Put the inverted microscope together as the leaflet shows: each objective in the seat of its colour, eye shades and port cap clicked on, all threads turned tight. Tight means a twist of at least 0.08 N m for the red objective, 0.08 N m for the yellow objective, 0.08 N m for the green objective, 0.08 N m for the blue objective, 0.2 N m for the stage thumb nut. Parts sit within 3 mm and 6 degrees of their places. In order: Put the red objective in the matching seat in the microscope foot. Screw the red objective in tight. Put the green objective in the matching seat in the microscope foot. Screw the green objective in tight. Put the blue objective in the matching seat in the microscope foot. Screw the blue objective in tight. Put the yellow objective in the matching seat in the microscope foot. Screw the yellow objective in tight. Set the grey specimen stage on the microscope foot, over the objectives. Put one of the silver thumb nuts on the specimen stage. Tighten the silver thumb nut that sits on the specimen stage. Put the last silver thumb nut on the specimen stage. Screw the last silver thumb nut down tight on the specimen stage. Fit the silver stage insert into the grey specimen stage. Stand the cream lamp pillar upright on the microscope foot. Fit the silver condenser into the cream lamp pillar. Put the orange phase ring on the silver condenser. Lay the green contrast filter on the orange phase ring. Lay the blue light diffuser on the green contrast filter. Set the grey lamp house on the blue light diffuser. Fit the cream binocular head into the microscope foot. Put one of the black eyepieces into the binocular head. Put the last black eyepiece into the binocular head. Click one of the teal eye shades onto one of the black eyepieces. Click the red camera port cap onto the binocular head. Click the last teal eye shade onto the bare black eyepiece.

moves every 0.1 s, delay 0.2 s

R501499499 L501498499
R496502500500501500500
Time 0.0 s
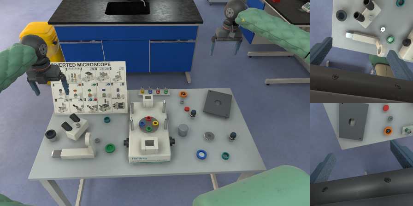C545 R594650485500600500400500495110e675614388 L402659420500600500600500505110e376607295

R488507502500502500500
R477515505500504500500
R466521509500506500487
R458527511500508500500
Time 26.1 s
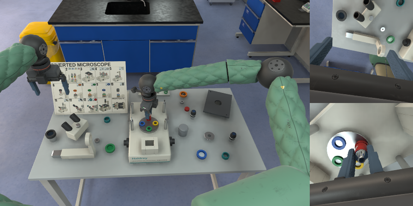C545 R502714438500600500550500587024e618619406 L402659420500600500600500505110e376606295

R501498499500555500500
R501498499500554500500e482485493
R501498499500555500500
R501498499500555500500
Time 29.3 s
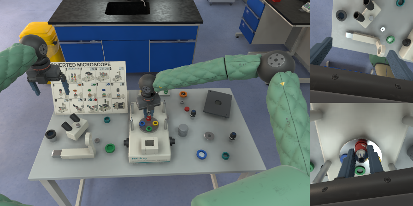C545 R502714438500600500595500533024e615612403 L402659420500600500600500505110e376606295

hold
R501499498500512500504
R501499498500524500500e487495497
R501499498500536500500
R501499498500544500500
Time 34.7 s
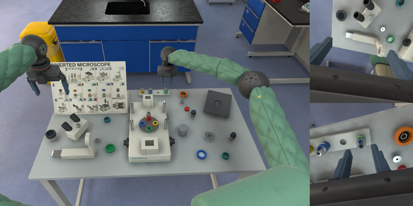C545 R529726509500600500600500504039e608642413 L402659420500600500600500505110e376606295

R501519499
R501509499
hold
hold
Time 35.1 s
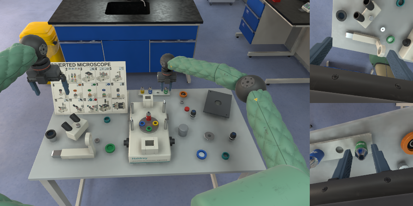C545 R528734510500600500600500504039e607647413 L402659420500600500600500505110e376606295

R502498499501500500474
hold
hold
hold
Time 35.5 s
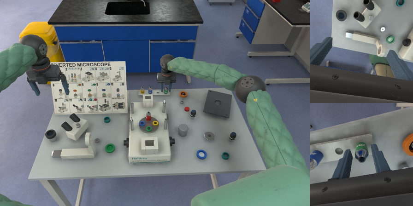C545 R529734510500600500600500504027e608647413 L402659420500600500600500505110e376606295

hold
hold
R501488498500499500500
R500476496500496500500e490497498
R498463486500488501500e497485498
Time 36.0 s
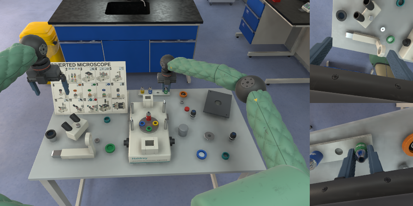C545 R528733509500600500600500505024e608646413 L402659420500600500600500505110e376606295

R495458474500479501500
R491458460500469500500
R489464452500462500500
R487471449499458500500
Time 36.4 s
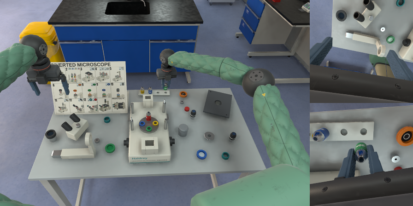C545 R526718500500600501595500532024e614633411 L402659420500600500600500505110e376606295

R488476450499457500500
R488482452499457500500e506492497
R489483453500457500500e505494498
R489485454500457500500e504498499
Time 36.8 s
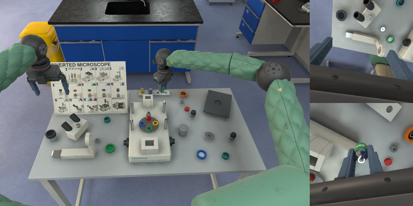C545 R520708480499600501559500581024e623624408 L402659420500600500600500505110e376606295

R489485453499457500500
R489487453499457500500
R489489453499458500500
R488490451500457500500
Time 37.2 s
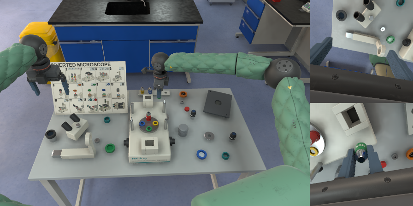C545 R514702461499600501501499600024e627621406 L402659420500600500600500505110e376606295

R488491451500458500500e495504502
R487494446499458500500e493504502
R486497444499459500500e491506503
R487505447500465500500
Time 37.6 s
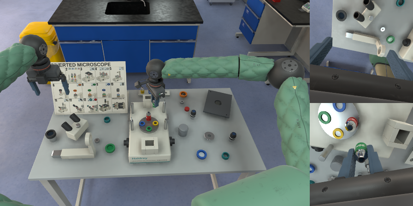C545 R508699440499600500442499582024e629621406 L402659420500600500600500505110e376606295

R489513453500471500500
R493518470499481500500
R497518485499489500500
R500511495500495500500
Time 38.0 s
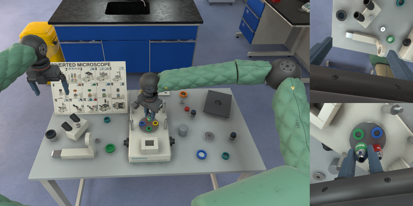C545 R502705422500600500413500549024e627624407 L402659420500600500600500505110e376606295

hold
hold
hold
hold
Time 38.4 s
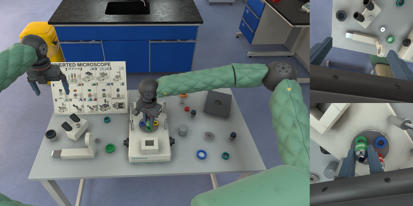C545 R502707421500600500411500546024e626626408 L402659420500600500600500505110e376606295

R501500499
R501503499
R502504499
R502503499
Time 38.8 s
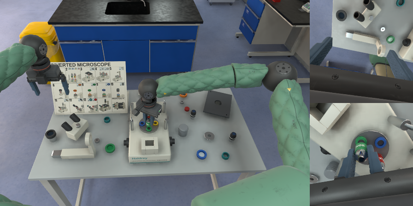C545 R502708421500600500412500547024e626626408 L402659420500600500600500505110e376606295

R501502499
R501503499
R501503499
R501504499
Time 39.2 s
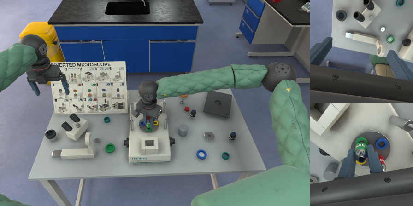C545 R502710421500600500412500547024e626627409 L402659420500600500600500505110e376606295

R501503499
R501503499
R501503499e493503501
R501504499e493503501
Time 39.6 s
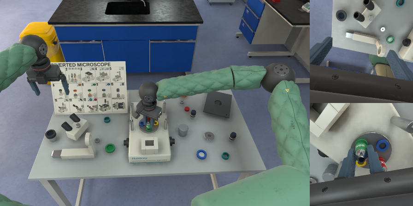C545 R502712421500600500412500547024e626628409 L402659420500600500600500505110e376606295

R501503499e494506502
R501503499
hold
hold
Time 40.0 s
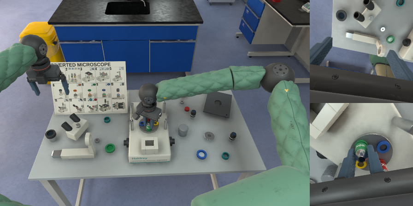C545 R502714421500600500412500547024e625628409 L402659420500600500600500505110e376606295

hold
R501500499500513500500
R501500499500527500500
R501500499500540500500
R501500499500548500500e490490497
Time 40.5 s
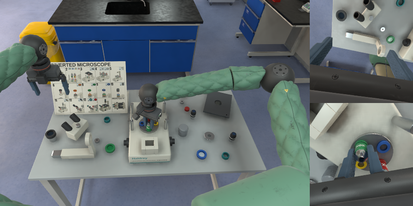C545 R502714421500600500418500557024e625627409 L402659420500600500600500505110e376606295

R501500499500554500500
R501500499500553500500
R501500499500554500500e488486495
R501500499500554500500
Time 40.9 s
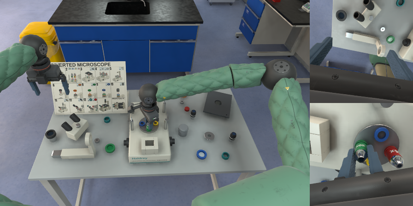C545 R502714421500600500482500598024e623621407 L402659420500600500600500505110e376606295

R501500499500553500500
R501500499500554500500e486484493
R501500499500554500500
R501500499500554500500
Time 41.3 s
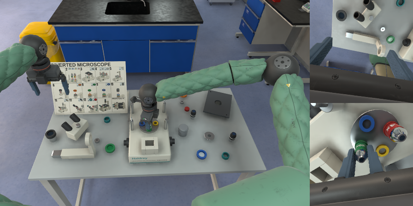C545 R502714421500600500548500588024e619612403 L402659420500600500600500505110e376606295

R501500499500555500500e482482491
R501500499500555500500
R501500499500553500500
R501500499500554500500
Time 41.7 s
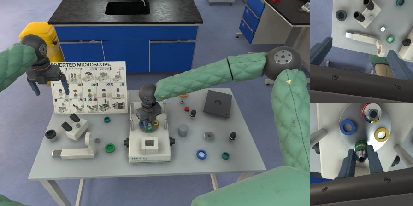C545 R502714421500600500596500529024e614602398 L402659420500600500600500505110e376606296

R501500499500554500500e476480485
R501500499500553500500
R501500499500554500500
R501500499500554500500
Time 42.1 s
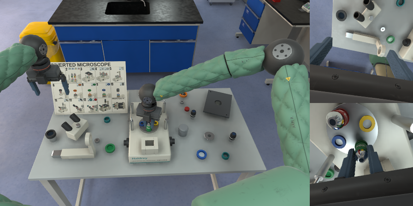C545 R502714421499600500589500454024e607592391 L402659420500600500600500505110e376606296

R502500499500553500500
R502500499500551499500
R501500499500543499500
R501500499500531499510
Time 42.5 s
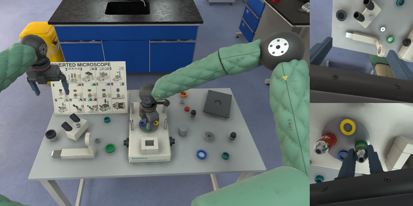C545 R502714421499600500530500405024e597582382 L402659420500600500600500505110e376606296

R501500499500517500500
hold
R502499499
R502498499500498499500
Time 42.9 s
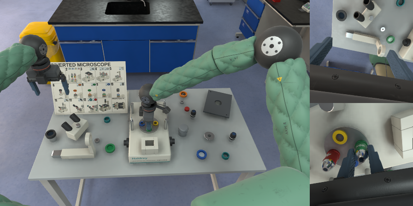C545 R502715421499600500492500400034e592579378 L402659420500600500600500505110e376606296

R501497499500487499500
R501497499500474500500
R501497499500459501500
R502499499500450500500
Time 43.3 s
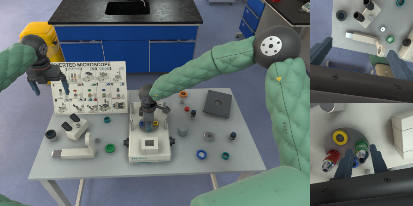C545 R502714421500600500511500401034e595581381 L402659420500600500600500505110e376606296

R501499499500445500500
R501499499500444500500
R501498499500444501500
R501499498500444501500
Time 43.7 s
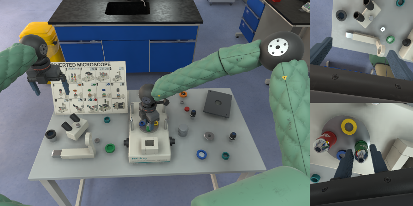C545 R502714421500600500569500428034e606590390 L402659420500600500600500505110e376606296

R500499499501445500500
R501499499501444500500e509531519
R501499499500444500500
R501499499500445500500
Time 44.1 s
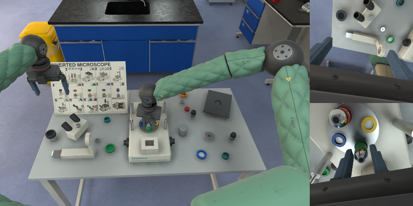C545 R502714421500600500599500511034e614602398 L402659420500600500600500505110e376606295

R501499499500444500500e507530515
R501498499500444500500
R501499498500445500500
R501499498500445500500e503528512
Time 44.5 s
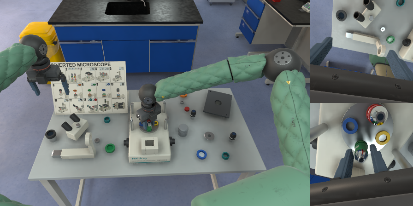C545 R502714421500600500560500580034e619612403 L402659420500600500600500505110e376606295

R501499499500445500500
R501498499500444500500e502526510
R501499499500445500500e501525509
R501498499500444500500e500523508
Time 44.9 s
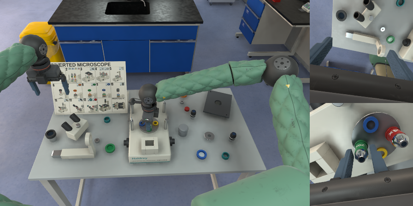C545 R502714421500600500494500600034e623621407 L402659420500600500600500505110e376606295

R501499499500444500500
R501499499500444500500e499522507
R501499499500445500500
R501499499500445500500e498520506
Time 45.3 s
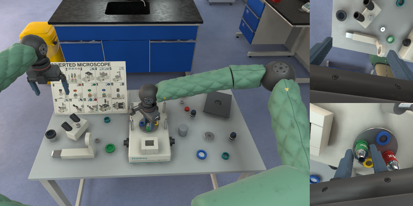C545 R502714421500600500424500564034e625629409 L402659420500600500600500505110e376606295

R501499499500444500500
R501498499500443500500e497519505
R501499499500444500500
R501498499500444500500e496516504
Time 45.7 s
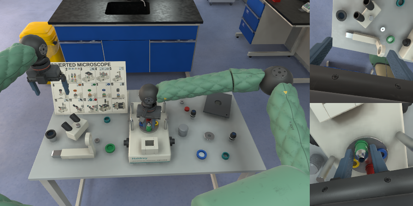C545 R502714421500600500400500490034e627635411 L402659420500600500600500505110e376606295

R501499499500445500500
R501498499500446500500
R501499499500456500500
R501499499500467500483e495509502
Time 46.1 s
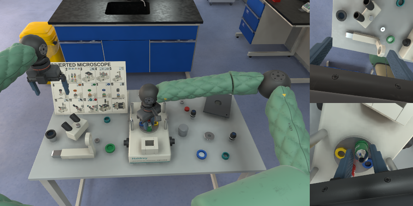C545 R502714421499600500438499421034e628641412 L402659420500600500600500505110e376606295

R501498499501482500500
R501498499501494500500
hold
hold
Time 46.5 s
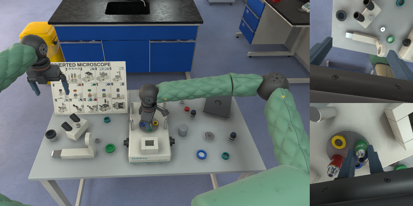C545 R502714421500600500474500403024e628642412 L402659420500600500600500505110e376606295

hold
R501498499500513500504
R501498499500527500500
R501498499500542500500
R501498499500551500500e492493499
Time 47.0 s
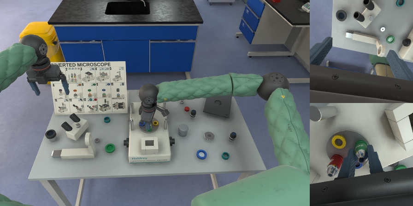C545 R502714421500600500457500410024e628641412 L402659420500600500600500505110e376606295

R501498499500555500500
R501498499500556500500e492489498
R501498499500556500500
R501498499500556500500
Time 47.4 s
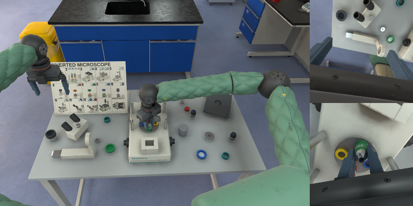C545 R502714421500600500411500455024e627636411 L402659420500600500600500505110e376606295

R501498499500557500500e491489497
R501498499500557500500
R501498499500556500500
R501498499500555500500e490488497
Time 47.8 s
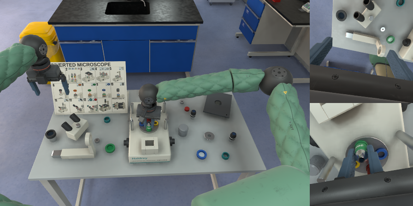C545 R502714421500600500406500534024e626630409 L402659420500600500600500505110e376606295

R501498499500555500500
R501498499500556500500
R501498499500556500500e489486495
R501498499500556500500
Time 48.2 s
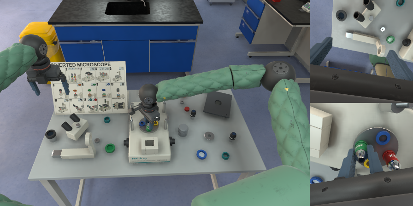C545 R502714421500600500459500591024e624623407 L402659420500600500600500505110e376606295

R501498499500555500500
R501498499500555500500e486484494
R501498499500555500500
R501498499500556500500
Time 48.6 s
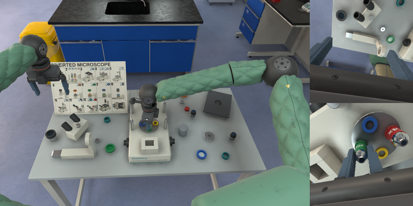C545 R502714421499600500538500593024e621615404 L402659420500600500600500505110e376606295

R501498499500557500500e483482491
R501498499500556500500
R501498499500555500500
R501498499500555500500e479481488
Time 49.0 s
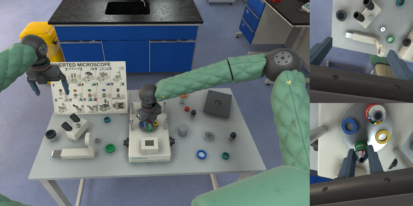C545 R502714421499600500593500536024e616605399 L402659420500600500600500505110e376606295

R501498499500555500500
R501498499500556500500
R501498499500555500500
R501498499500556500500e471479482
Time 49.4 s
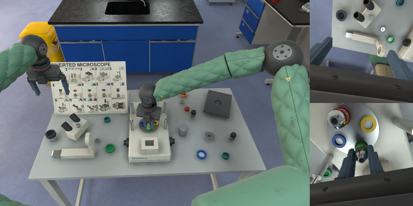C545 R502714421500600500586500449024e609594393 L402659420500600500600500505110e376606295

R501498499500556500500
R501498499500554499500
R501498499500544499500
R501498499500532499510
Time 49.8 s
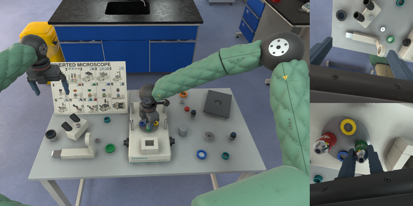C545 R502714421499600500531500405024e598583384 L402659420500600500600500505110e376606295

R501498500500518500509
hold
hold
R502498499500497500500
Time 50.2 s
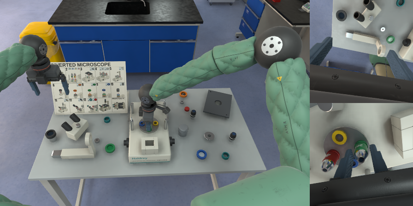C545 R502714421500600500492500400034e593580380 L402659420500600500600500505110e376606296

R502498498500487500500
R501498498501474500500
R501499499500459500500
R501499499500449500500
